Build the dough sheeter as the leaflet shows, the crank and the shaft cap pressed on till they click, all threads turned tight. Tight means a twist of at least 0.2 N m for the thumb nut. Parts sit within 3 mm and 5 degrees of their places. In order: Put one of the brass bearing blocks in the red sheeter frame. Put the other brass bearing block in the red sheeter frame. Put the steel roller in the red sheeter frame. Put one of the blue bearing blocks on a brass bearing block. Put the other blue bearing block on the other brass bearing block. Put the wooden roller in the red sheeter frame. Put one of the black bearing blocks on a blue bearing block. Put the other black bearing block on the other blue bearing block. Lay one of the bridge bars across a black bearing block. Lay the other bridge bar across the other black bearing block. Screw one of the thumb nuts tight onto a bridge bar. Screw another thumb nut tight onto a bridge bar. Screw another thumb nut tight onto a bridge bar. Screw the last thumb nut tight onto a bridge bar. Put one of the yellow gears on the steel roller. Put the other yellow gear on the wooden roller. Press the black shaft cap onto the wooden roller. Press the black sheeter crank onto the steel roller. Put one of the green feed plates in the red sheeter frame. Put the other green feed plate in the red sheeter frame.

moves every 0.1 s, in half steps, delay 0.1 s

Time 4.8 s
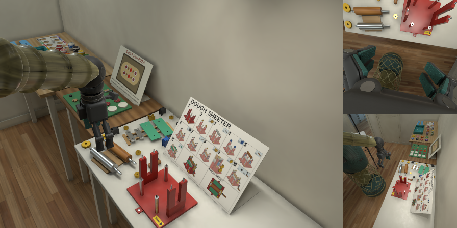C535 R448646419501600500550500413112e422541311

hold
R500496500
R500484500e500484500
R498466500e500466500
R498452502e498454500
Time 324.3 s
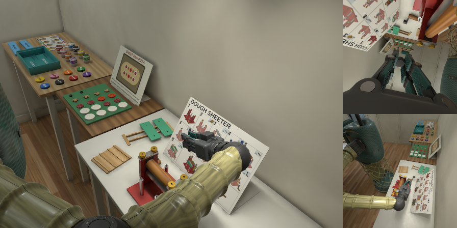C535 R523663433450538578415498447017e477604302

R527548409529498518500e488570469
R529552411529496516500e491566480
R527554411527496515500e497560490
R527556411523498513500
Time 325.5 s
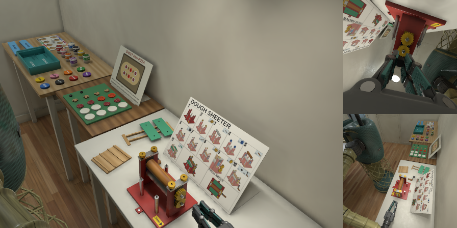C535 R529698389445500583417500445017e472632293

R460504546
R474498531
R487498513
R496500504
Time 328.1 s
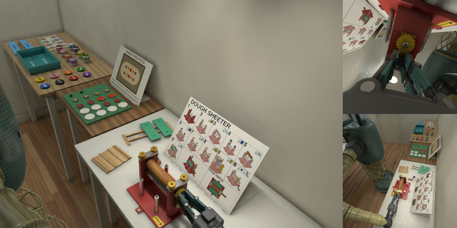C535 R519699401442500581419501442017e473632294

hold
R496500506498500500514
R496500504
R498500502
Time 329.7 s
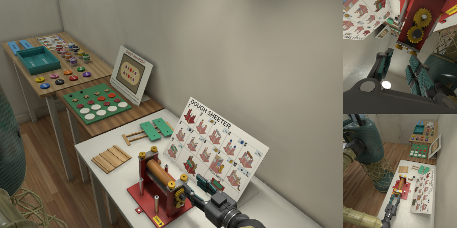C535 R525677399442517580422516440043e468622287

R464428572485484435507e492448498
R464434574485480439500e503448512
R462442578483476441507e515446527
R460450584481472443500
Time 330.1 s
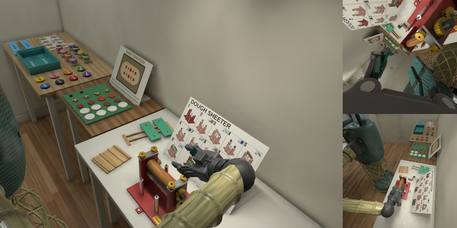C535 R517662415449551569444542428059e467610287

R455460590481470445507
R453470594479466447500
R453484594477464449507e537420590
R453500594474462453500e539424604
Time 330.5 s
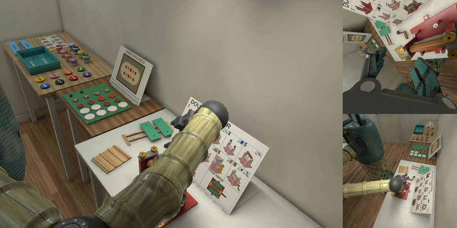C535 R508653433463579550481546413074e473595300

R453514594474460455507e536424618
R455530592472458458500e535424636
R457542586470458462506e530432646
R460560578470460466500e526446652
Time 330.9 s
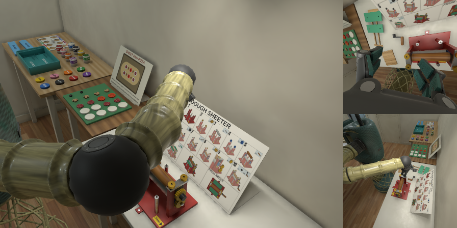C535 R498656453482595524521528406088e481578325

R464574570471464472500e522466645
R471584559481476483500e522496621
R476594547490488491500e521518593
R480600535e520534569
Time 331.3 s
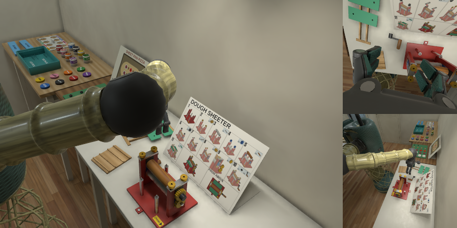C535 R491671469498600501548502412095e486571355

R485602527500500498500e521542555
R489606519e522550545
R491606514e520552539
R496600508e518552531
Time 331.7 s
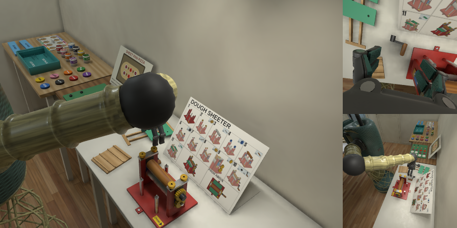C535 R487693475500600499550499414095e491580369

R496586504e515546527
R498562500
R500536500
R500514500
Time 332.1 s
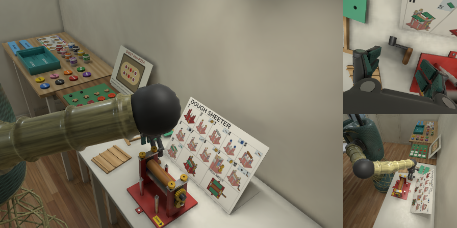C535 R487712476500600499550499413095e494589376

R498506500
hold
R500500500
hold
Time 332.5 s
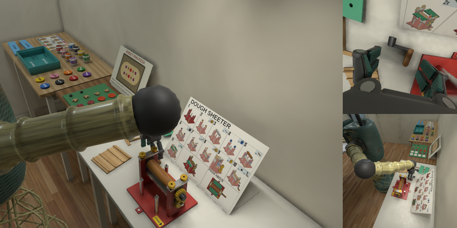C535 R487714476500600500550500413095e494590376

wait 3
R500500500
hold
hold
R505512484500500500460
R510528470500498502460e505516478
R510542468500498502460e509530476
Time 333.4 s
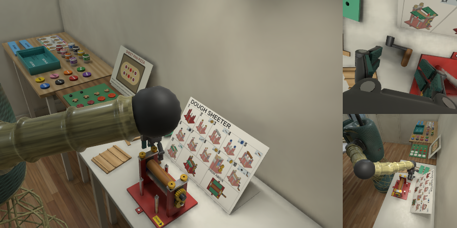C535 R488716474500600500550500413082e494590376

R507544476500498500469
R503540488
R500530498
R500516500
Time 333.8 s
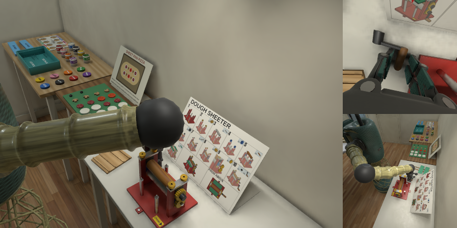C535 R489725470499600500551500414039e496596373

hold
hold
R498498500500500500460
hold
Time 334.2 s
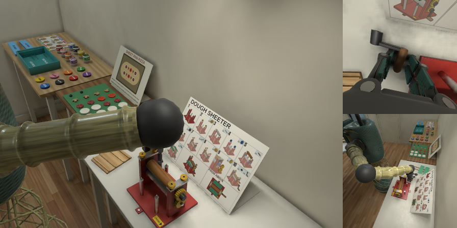C535 R489726470500600500551500414039e496597374

hold
hold
hold
hold
R500484502
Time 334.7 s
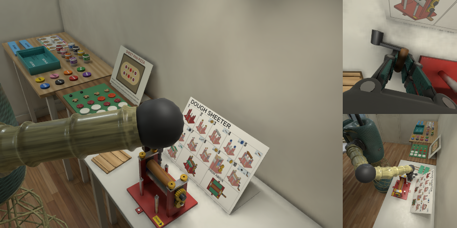C535 R489726470499600500551500414020e496597374

R500464500e497486482
R504436498
R508412494
R514398493e484446459
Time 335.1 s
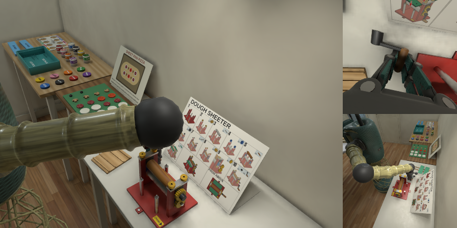C535 R489719470500600500551500414020e495593371

R519396487500498500500e483454451
R529402480500488500500e483460447
R537406474500478500500e483466445
R546410470500466500500e485476443
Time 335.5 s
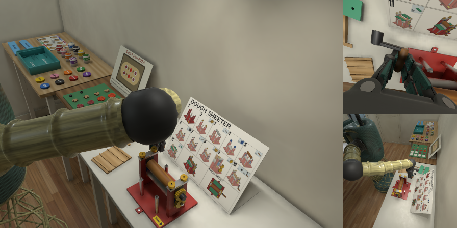C535 R493697467500600500554500416020e491582361

R552416467500456500500e485484443
R560422459500450500500e485490443
R564432455498450500500e487496445
R569438452500450498500e489502445
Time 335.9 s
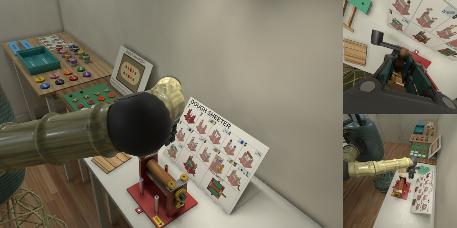C535 R504679459499600500577501436020e488578348

R573448446500450498500e491508449
R573456438500450498500e491514447
R572468432498450500500e489514447
R568482425500450500500e489518445
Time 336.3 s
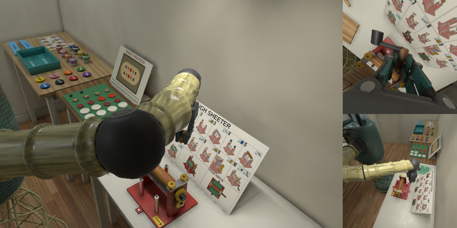C535 R520667447500600500595500468020e485580336

R564494421500450498500e489524445
R557508415500450498500e487530441
R551522413498450498500e487536441
R543536414498450498500
